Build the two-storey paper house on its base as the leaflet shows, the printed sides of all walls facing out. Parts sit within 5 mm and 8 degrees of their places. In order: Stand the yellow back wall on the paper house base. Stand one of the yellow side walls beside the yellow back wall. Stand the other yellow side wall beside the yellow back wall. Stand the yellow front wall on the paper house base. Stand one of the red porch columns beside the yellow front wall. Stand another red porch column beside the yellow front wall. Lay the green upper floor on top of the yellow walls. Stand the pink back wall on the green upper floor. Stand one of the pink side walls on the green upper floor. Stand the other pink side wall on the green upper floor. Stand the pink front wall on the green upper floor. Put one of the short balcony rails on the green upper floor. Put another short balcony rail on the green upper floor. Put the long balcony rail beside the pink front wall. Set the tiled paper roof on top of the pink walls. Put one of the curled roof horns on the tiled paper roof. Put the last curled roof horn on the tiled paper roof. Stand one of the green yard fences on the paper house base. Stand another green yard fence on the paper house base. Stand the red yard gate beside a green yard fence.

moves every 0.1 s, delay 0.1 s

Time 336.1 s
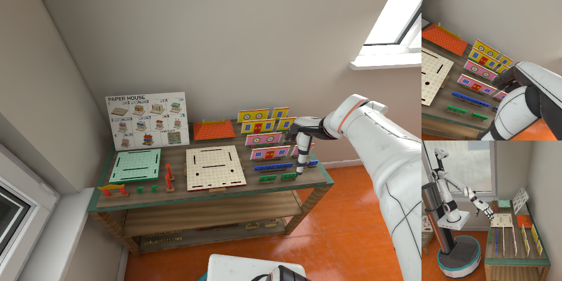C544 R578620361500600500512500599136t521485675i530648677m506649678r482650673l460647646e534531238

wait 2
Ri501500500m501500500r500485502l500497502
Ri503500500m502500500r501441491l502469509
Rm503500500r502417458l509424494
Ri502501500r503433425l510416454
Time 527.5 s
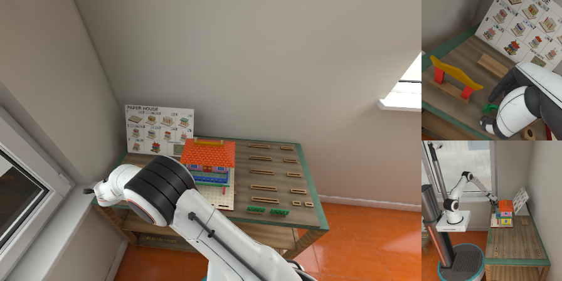C544 R405704366491600499511502599019t521538676i522594678m509562605r486557593l470555584e478571293

Rt500507499i500493499m500500496r500500496l500501497
R501499500t500500501i499502501m500500501r500500501l500500501
Rt500501501i500500501r500500502l500500502
Rt500501501i500499501
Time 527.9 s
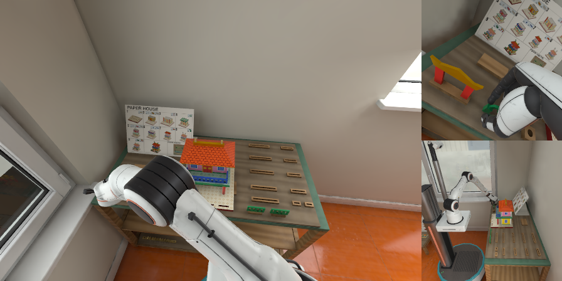C544 R405704366491600499511502599011t522543676i522589677m509562602r486557591l470556582e478571293

Rt500505500
Rt500505500i500496500
Rt500505500i500495500
Rt500504500
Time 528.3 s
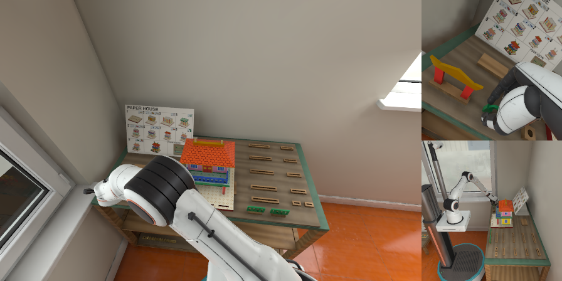C544 R405704366491600499511502599007t522546677i522588678m509562605r486557594l470556585e478571293

Rt499504500i500495500
Rt499504500i500495500
Rt500504500i501495500
Rt500501500i500498500
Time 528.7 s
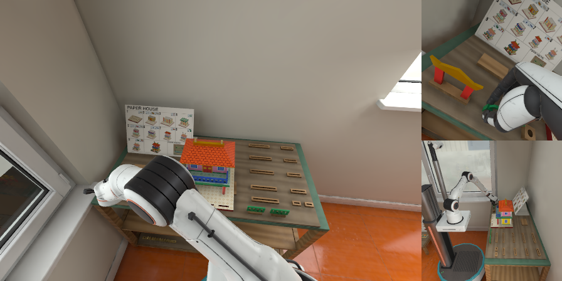C544 R405704366491600499511502599000t521551677i522582678m509562605r486557594l470556585e478571293

Rt501505498i501495498m500500499r500500499l500500499
Rt501509497i501491497m500499495r500500496l501500496
Rt501511496i502489496
Rm500500495r500500496l501501496
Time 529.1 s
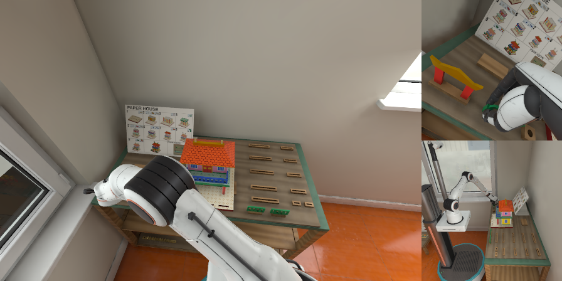C544 R405704366491600499511502599000t521552676i523581678m509561604r486557592l470556583e478571293

Rt501511497i502489496m500500495r500500496l501501496
Rr500500496
Rm500500496r500501496l500501497
Rm500500496r500501496l500501497
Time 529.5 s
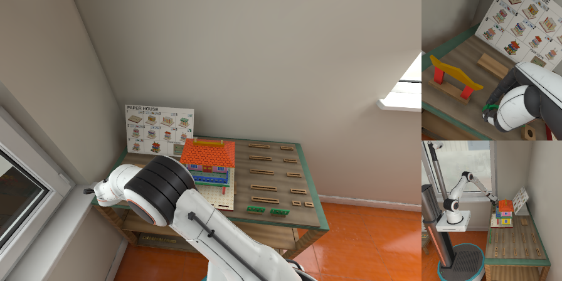C544 R405704366491600499511502599000t521552676i523580678m509561597r486557587l470557578e478571293

R501498499
R501493499m500500496r499501496l500501497
R501487499
R501483499m500501497r500502498l500501498
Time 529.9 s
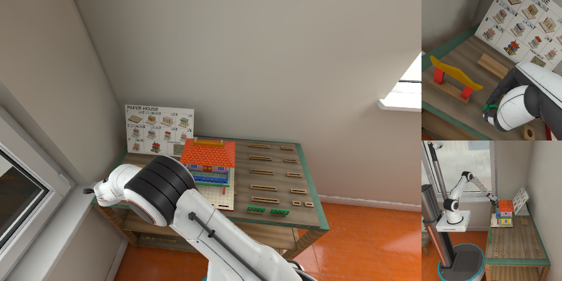C544 R405703366491600499511502599000t521552676i523580678m509562593r486558582l470558574e479570293

R501479500
R506469501m500502498r500502499
R514459502500500499500
R525453504
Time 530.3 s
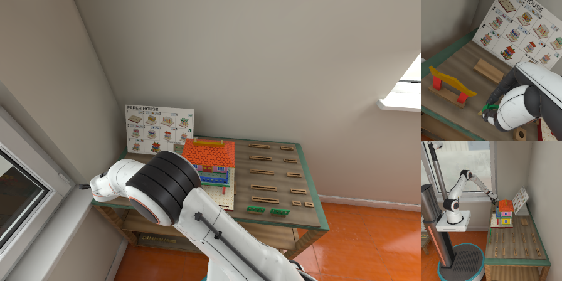C544 R406693366491600500511501599000t521552676i523580678m509563590r486560580l469559573e482564291

R534451505499500498500
R540451506499500497500
R543454507499500497500
R546457508
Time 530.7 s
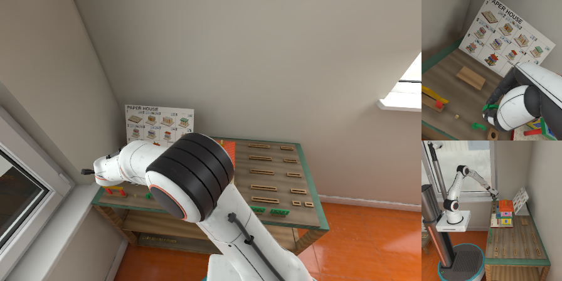C544 R419672369493600500511501599000t521552676i523580678m509564589r486560580l469559573e496550287

R548458509499500497500
R549459509
R550461510499500498500
R551463510499500498500
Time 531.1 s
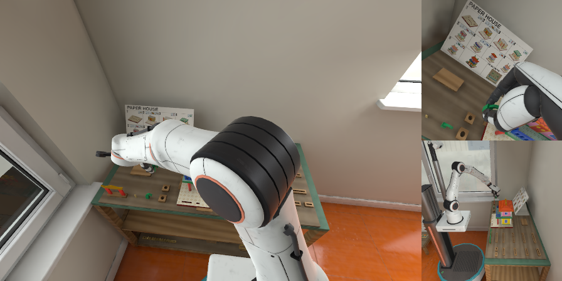C544 R440654372496600499511501599000t521552676i523580678m509564589r486560580l469559573e512539280

R553464511
R554468512500500498500
R555472512
R557475513
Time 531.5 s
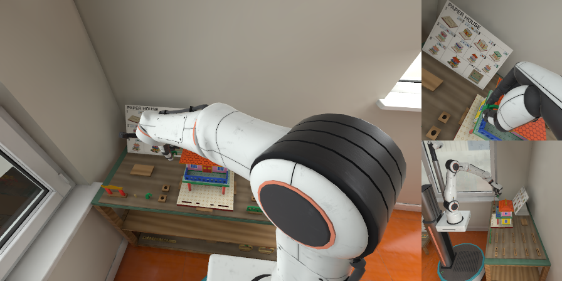C544 R462639377497600499511502599000t521552676i523580678m509564589r486560580l469559573e527532272

R558478513
R560481515500501498500
R559484516
R557489519501500498500
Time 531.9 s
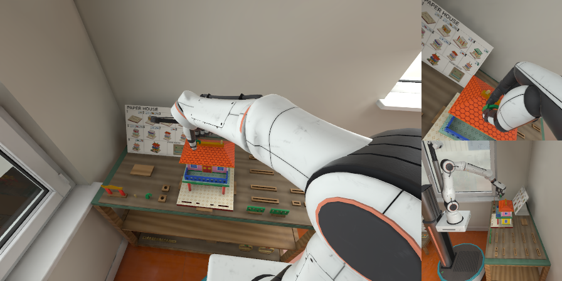C544 R487629383498600499511502599000t521552676i523580678m509564589r486560580l469559573e537530265

R554493521501499498500
R543497519
R529500515501499499500
R515501508
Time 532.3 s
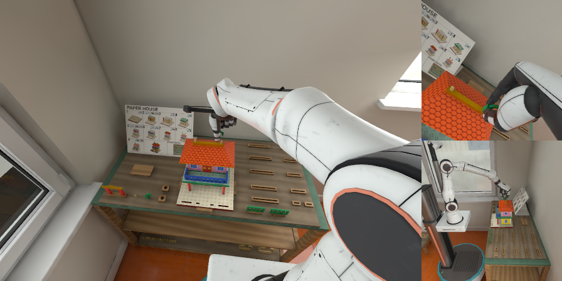C544 R510626392499600499510501599000t521552676i523580678m509564589r486560580l469559573e539530264

R505500502
hold
hold
hold
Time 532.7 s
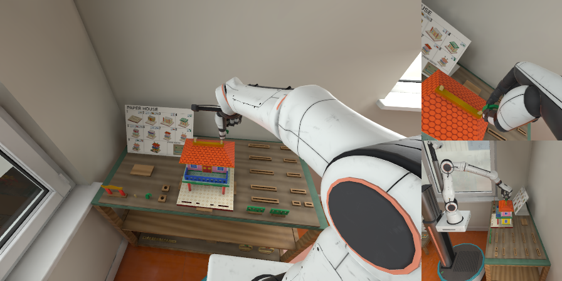C544 R514626394499600499509501600000t521552676i523580678m509564589r486560580l469559573e539530265

Rt502511497r499501499
R500499499
hold
hold
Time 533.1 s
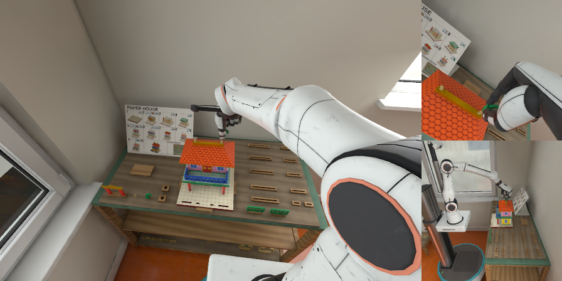C544 R513626394500600500509500600000t522552676i523580678m509564589r486561579l469559572e539530265

hold
R501501498501501501500
R500502498501503501500
R500502498501504501500
R500502498
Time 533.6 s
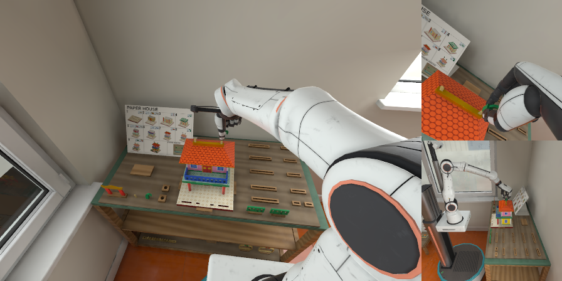C544 R513627394499600501511500599000t522552676i523580678m509564589r485561579l469559572e539530265

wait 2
R501499499
hold
R501499499500501501500
R501500499
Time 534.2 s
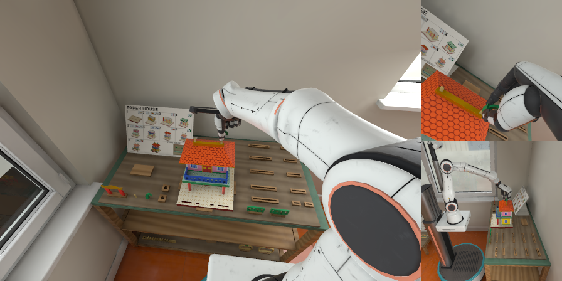C544 R513628393498600501513499599000t522552676i523580678m509564589r485561579l469559572e539530264

R502502499
R501503499
R501503500
R501503500
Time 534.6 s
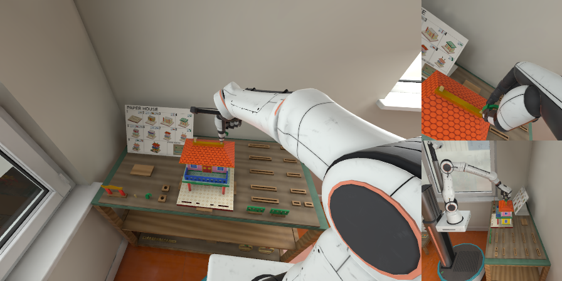C544 R513629393497600501514499599000t522552676i523580678m509564589r485561579l469559572e539530265

R501503499
R501503499
R501504499
R501505499
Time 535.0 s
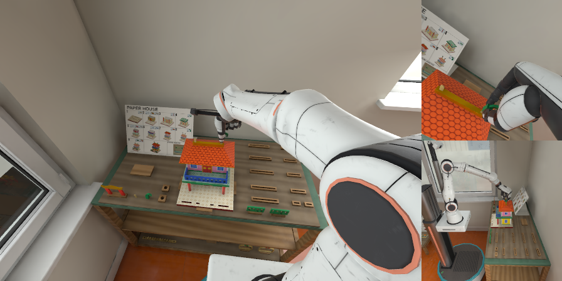C544 R513630394498600501514499599000t522552676i523580678m509564589r485561579l469559572e539530265

R501505499
R500504499
R500504499
R501504499
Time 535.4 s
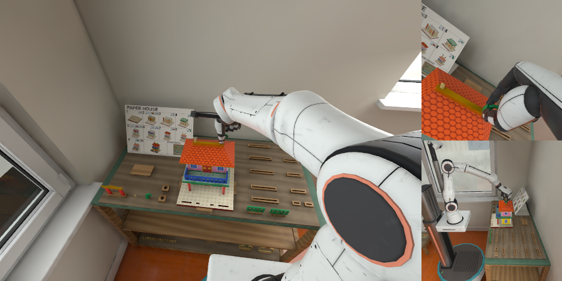C544 R513633394498600501514499599000t522552676i523580678m509564589r485561579l469559572e539530266

R501504499
hold
hold
R501499499
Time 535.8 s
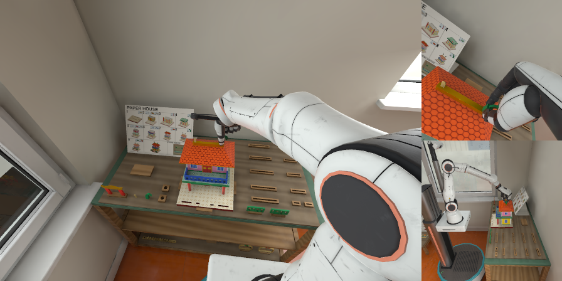C544 R513635393498600501514499599000t522552676i523580678m509564589r485561579l469559572e539530267

hold
Rt502509498i501492498
Rt500503499i500497499
R501498499t500499500i500501500
Rt500498500
Rt500498500i500502500
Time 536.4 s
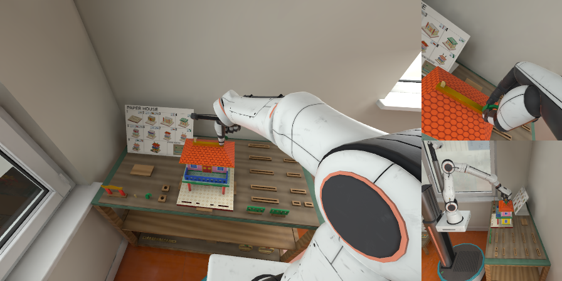C544 R513634393498600501514499599000t521551677i523581678m509564589r485561579l469559572e539530267

Rt500498500i500502500
Rt500495500i499506500m500499502r500499502l500499502
Rt500492500i499508500m500500503l500499504
Ri499507500m500498510r500497508l500498504
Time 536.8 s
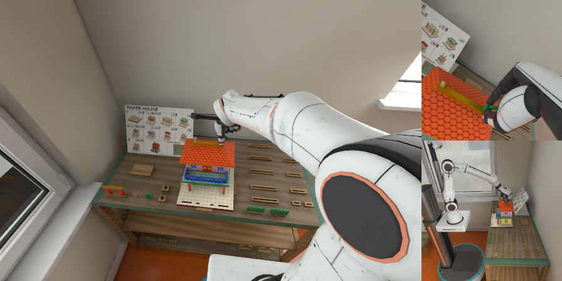C544 R513634393498600501514499599005t521548677i523584678m510564589r486560580l469559573e539530267

Ri499504500m499499506r500498506l501498508
Rt500499500m499499509
Rm499500508r500500503l501501504
Rm500500507r500500503l501500502
